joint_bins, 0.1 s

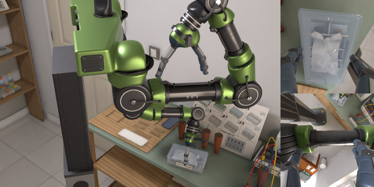R joints 4 80 131 3 109 -2, 245 -237 1645, 0 0 -100, 100 0 0, 126, tips 0 -75 146, 12 74 147, -12 74 147. L joints -3 7 76 34 -104 60, 458 138 910, 0 -1 -100, -58 -82 0, 118, tips 0 67 145, 12 -68 146, -12 -68 147. Torso joints 842. Base. Camera -67 -1083 2128, 17 83 -54, 98 -21 0

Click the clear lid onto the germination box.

128 128 128 128 128 128 255 128 128 128 128 128 128 128 128 128 128 128 126 128 129 127 209 128 121 128 128 134 129 128 133 129 128 128 128 128
